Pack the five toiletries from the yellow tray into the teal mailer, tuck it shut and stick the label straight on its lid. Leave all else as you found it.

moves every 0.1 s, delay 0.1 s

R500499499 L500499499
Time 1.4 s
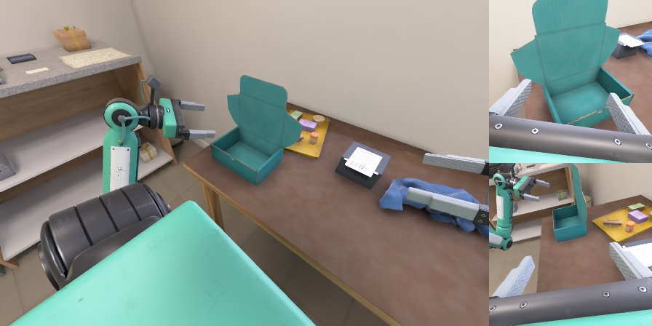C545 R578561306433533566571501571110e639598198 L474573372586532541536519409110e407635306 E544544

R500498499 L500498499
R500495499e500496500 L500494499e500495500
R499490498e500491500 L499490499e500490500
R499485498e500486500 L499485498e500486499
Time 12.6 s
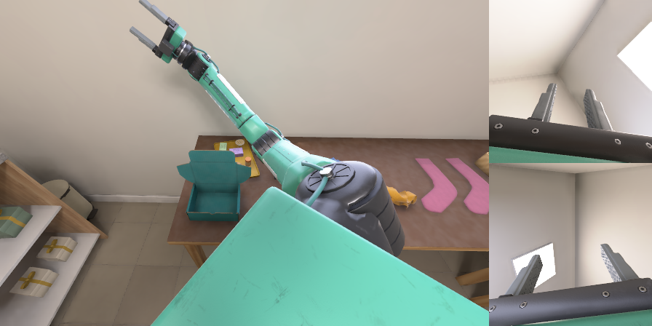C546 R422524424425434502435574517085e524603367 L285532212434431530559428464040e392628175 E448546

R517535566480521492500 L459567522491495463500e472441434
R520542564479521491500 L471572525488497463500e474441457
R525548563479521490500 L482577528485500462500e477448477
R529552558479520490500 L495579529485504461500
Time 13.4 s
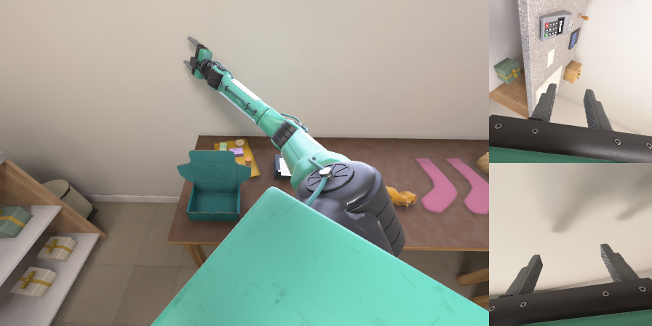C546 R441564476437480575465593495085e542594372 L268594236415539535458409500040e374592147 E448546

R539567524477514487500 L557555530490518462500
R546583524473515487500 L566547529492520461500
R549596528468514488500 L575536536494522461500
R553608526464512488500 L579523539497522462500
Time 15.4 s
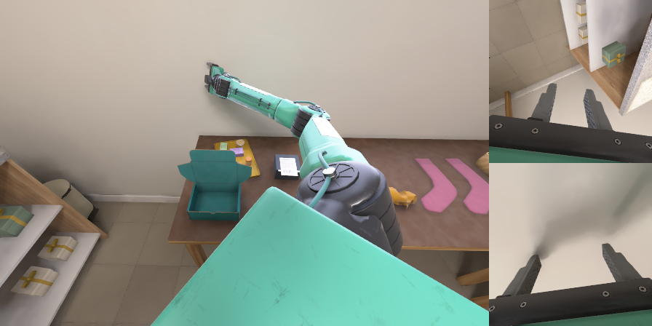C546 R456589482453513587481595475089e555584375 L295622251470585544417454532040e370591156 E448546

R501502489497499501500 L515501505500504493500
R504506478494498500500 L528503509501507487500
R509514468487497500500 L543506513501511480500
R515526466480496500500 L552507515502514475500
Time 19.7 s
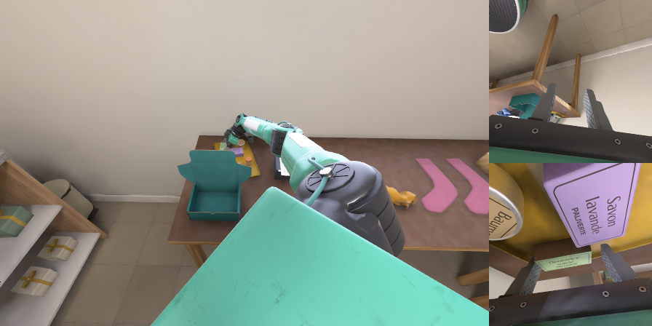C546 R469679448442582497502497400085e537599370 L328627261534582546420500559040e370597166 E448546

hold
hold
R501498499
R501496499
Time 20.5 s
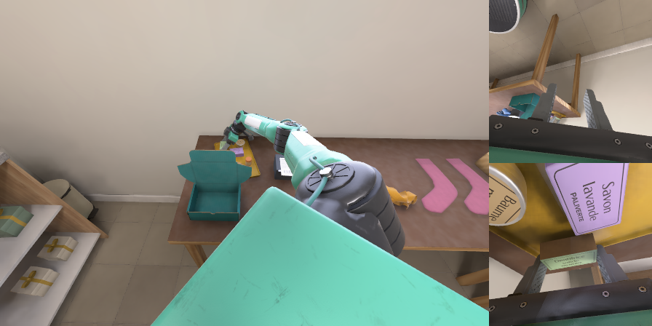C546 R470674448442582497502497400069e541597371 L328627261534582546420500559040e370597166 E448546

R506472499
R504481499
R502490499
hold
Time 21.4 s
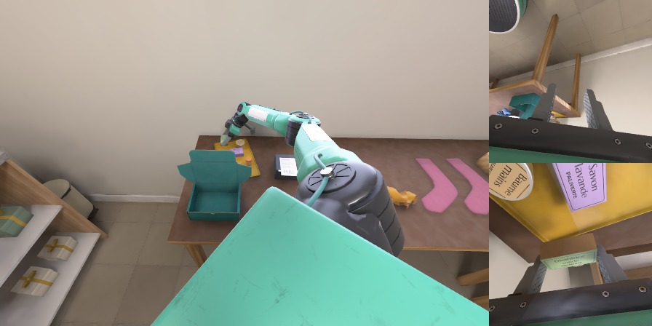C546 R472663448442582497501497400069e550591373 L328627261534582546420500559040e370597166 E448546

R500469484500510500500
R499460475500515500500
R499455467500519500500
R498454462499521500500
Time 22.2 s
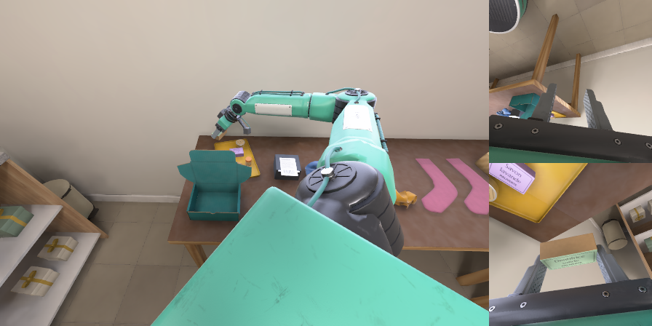C546 R470630423450582528450498414069e580569369 L328627261534582546420500559040e370597167 E448546

R495462456499527500500
R496464454499528500500
R495467453499529499500
R495471450499530499500e466511514
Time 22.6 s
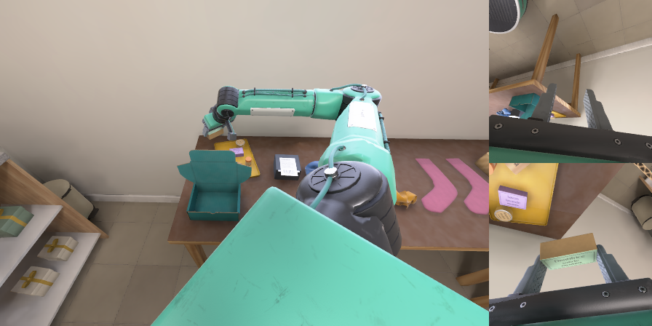C546 R468614404466583545419498441069e581566369 L328627262534582546420500559040e370597167 E448546

R495476447499530499500 Le499497500
R496483445499530499500
R498496445499526499500
R501509447500522499500e450520507
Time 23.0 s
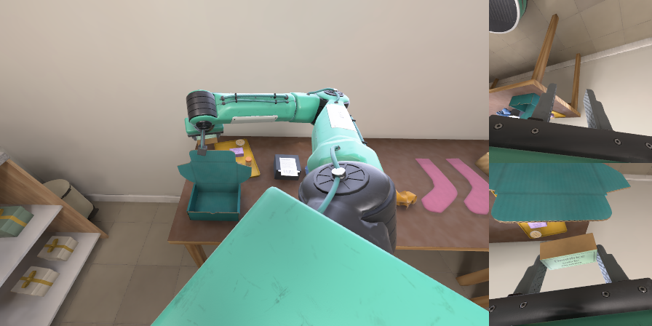C546 R466605381488583555402498482069e565572375 L328627261534582546420500559040e370596166 E448546

R504526456500515499500e465515503
R507540467499508499500e484517499
R510551479e497521494
R511556489e507520493
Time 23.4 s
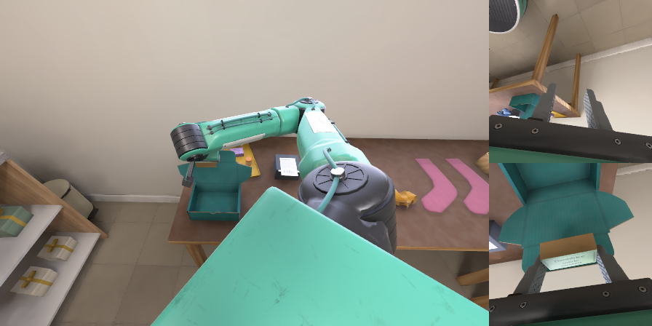C546 R469618364500583556400499501069e551579377 L328627261534582546420500559040e370596166 E448546

R512558497e511518492
R512557502e512516492
R511555505500500500500e511514493
R510549506e508512494
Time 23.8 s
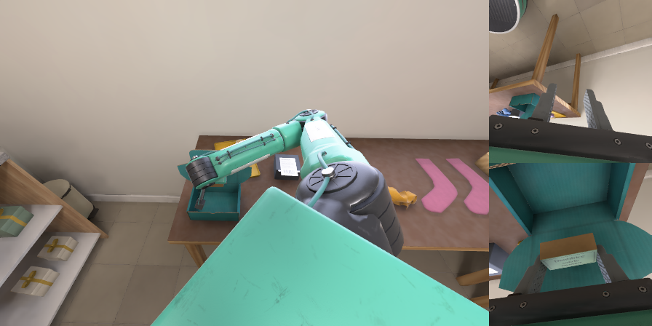C546 R473644363500583556400499501069e556587373 L328627261534582546420500559040e370596166 E448546

R508537504e505510495
R506524503e502506497
R503510501
hold
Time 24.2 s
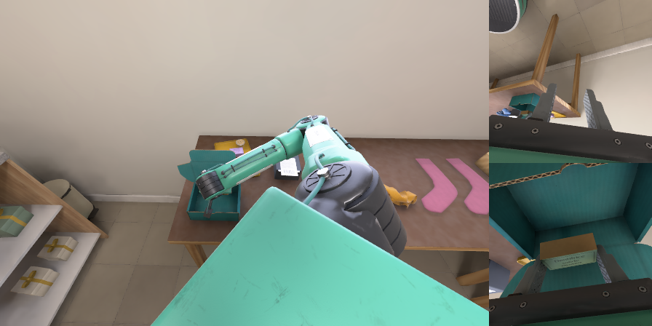C546 R476659365500583556400500501069e559591371 L328626261534582546420500559040e370596166 E448546

R500499499
hold
hold
hold
R501499500
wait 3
R502506503
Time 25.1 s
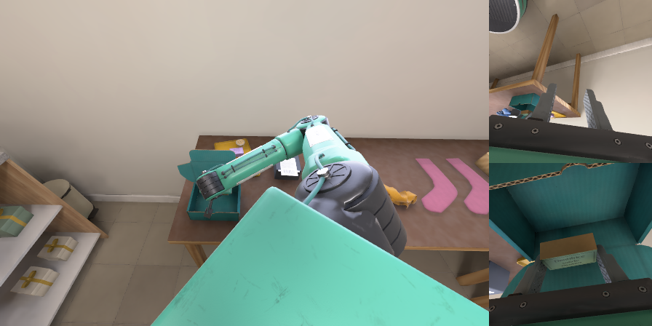C546 R476659365500583555400499501069e559591371 L328626261534582546420500559040e370596166 E448546

R503514506
R504522507
R504528505
R502527502
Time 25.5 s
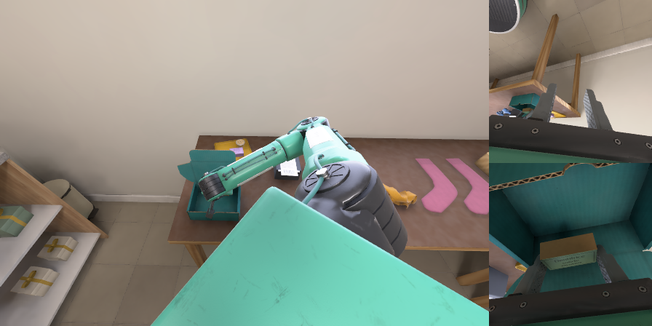C546 R477665367500583555400499501069e560593370 L328626261534582546420500559040e370596166 E448546

R501523500
R500515499
R501509498
R501503499
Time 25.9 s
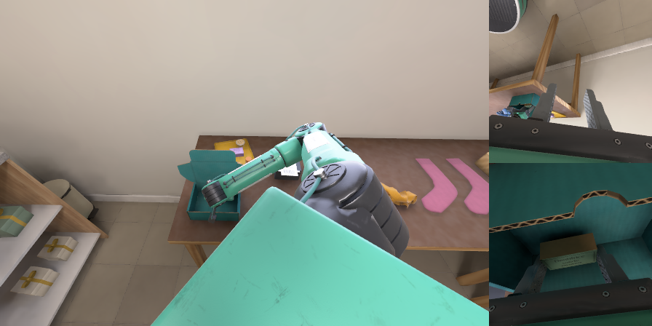C546 R477676368500583555400499501069e559597369 L328626261534582546420500559040e370596166 E448546

hold
hold
R501499500500499500508
hold
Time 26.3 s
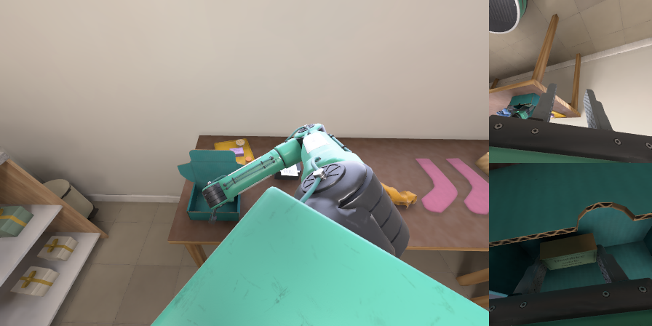C546 R477677368500583555400499501069e559598368 L328626261534582546420500559040e370596166 E448546

hold
R500499499
R500494499
R501484498e499492504
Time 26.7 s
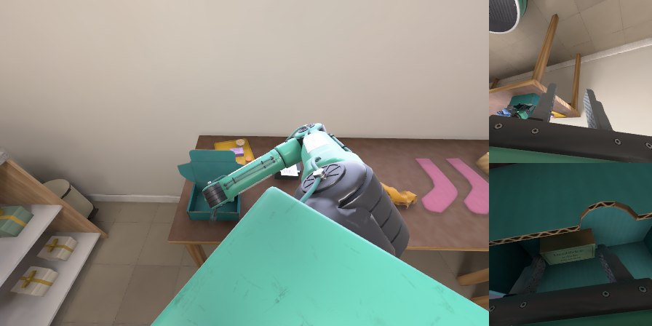C546 R477677368500583555400499500077e559597368 L328626261534582546420500559040e370596166 E448546

R501471497e501487505
R500457496e502485505
R497447494e500483507
R493443491
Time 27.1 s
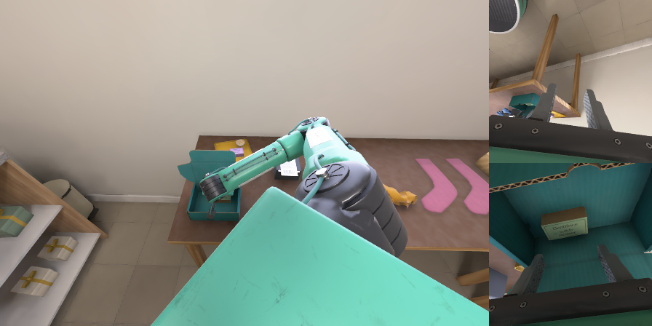C546 R477662367500583555400499500077e560592370 L328627261534582546420500559040e370596166 E448546

R490442490
R488440491
R487440495e481487508
R486440501500498500500e483482509
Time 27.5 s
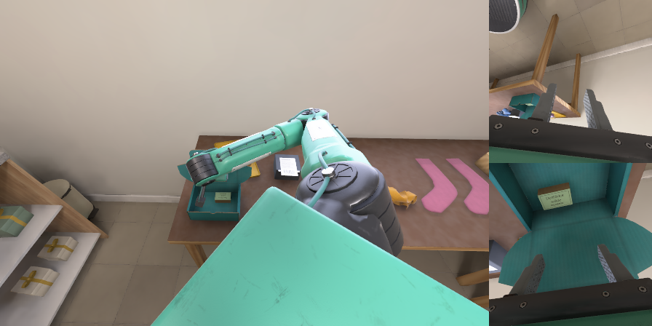C546 R472635363500583555400499500077e557586373 L328627262534582546420500559040e370596166 E448546

R487443510500493500500e494478508
R489446521500487500500e508473506
R493457535499480499500
R497473547499473499500
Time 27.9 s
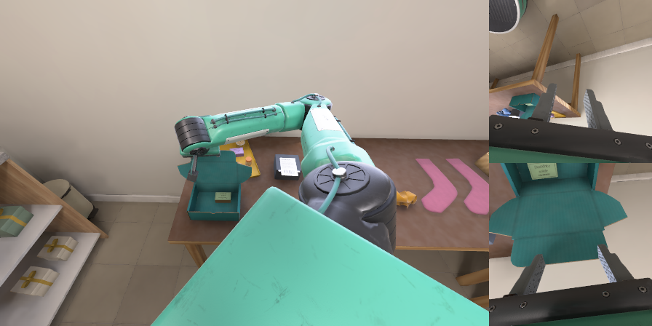C546 R466611370492584554401500485077e555576377 L328627261534582546420500559040e370596166 E448546

R503491553499470500500
R509508554500469500500
R513522551500469500500
R516530548499470500500
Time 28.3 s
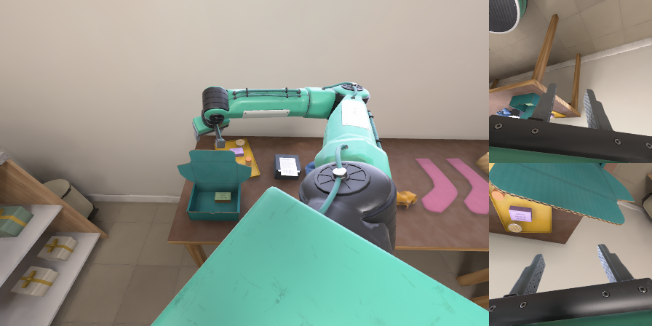C546 R467610393470585544418500443077e575566372 L328626261534582546420500559040e369596166 E448546

R518536544499471500500
R519541540500473500500
R521543538500474500500
R522544536500474499500
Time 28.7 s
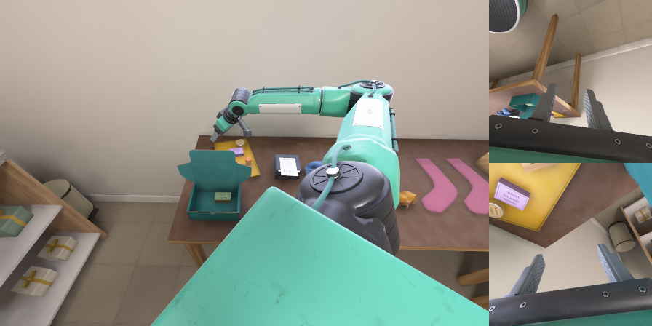C546 R475626412455585526449499414077e586562367 L328627262534582546420500559040e369596166 E448546

R522544535500474499500
R522544534500475499500
R522544532500475499500
R521544530500475500500
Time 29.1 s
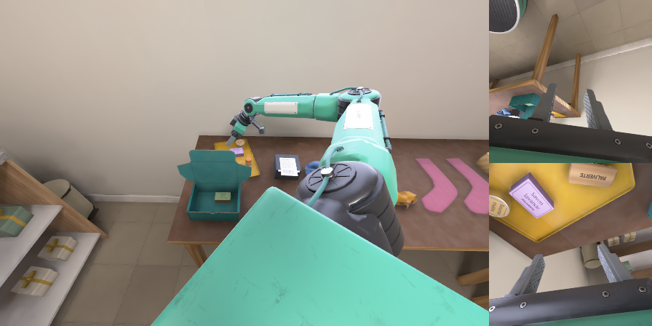C546 R484646428449586506485498401077e583568368 L328626261534582546420500559040e369596166 E448546

R519538526500479500500e465527510
R514528519500484499500e468523506
R508514511501490499500e477516504
R504506502
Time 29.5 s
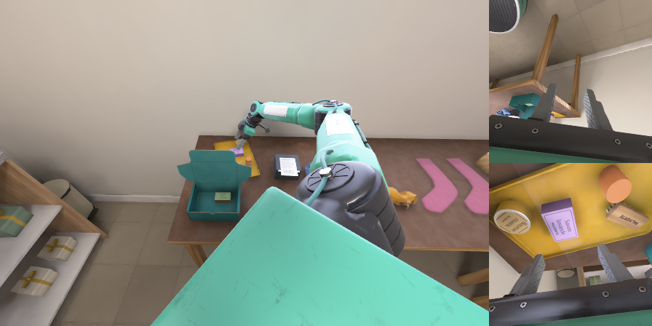C546 R491662438450586490514497401077e570579371 L328627261534582546420500559040e369596166 E448546

hold
hold
hold
hold
hold
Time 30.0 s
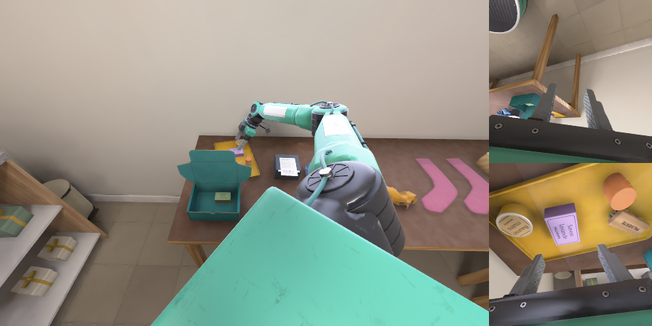C546 R492663439450586490516498401077e568581372 L328626261534582546420500559040e369596166 E448546

hold
R500498498
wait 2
R499504499500500500495
R499511500501500500500
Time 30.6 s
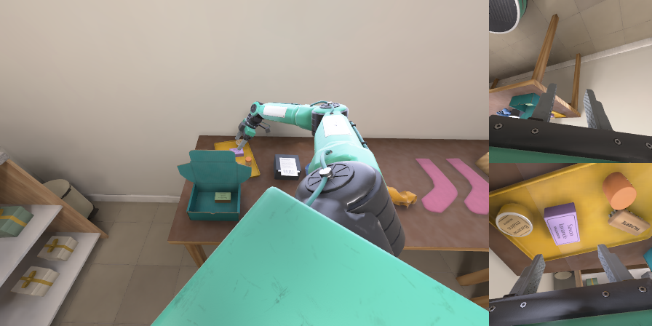C546 R492662439450586490516498401077e568581372 L328626261534582546420500559040e369596166 E448546

R498518501
R497521502502501500500
R495523501
R496523499
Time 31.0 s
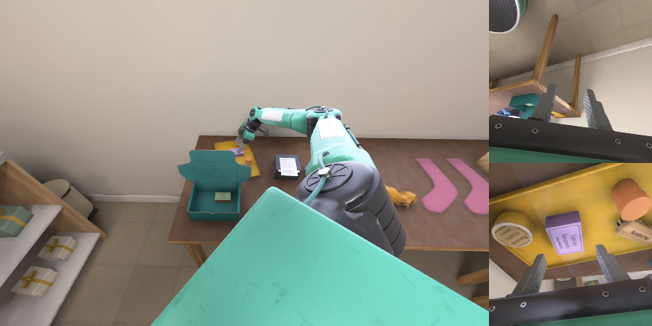C546 R491669440450586491516499401072e564585372 L328627261534582546420500559040e369596166 E448546

R496520498
R497514498
R499506498
hold
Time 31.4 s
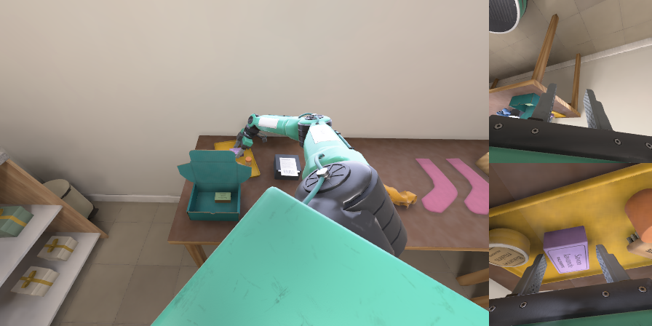C546 R489679440450586492515500401072e559591371 L328627261534582546420500559040e370596166 E448546

R501498499
hold
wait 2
R500499499500500500474
hold
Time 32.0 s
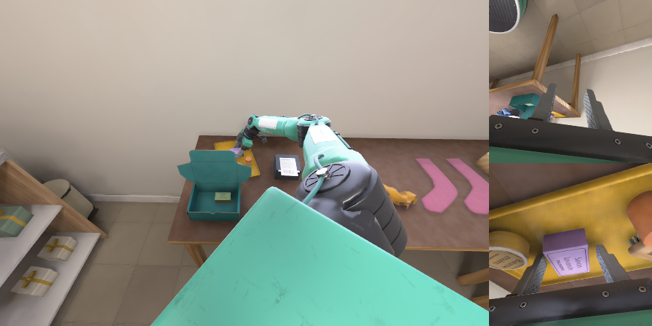C546 R489680440450586492515500401072e559591371 L328627261534582546420500559040e370596166 E448546

hold
hold
R501495498
R501489498500500500496
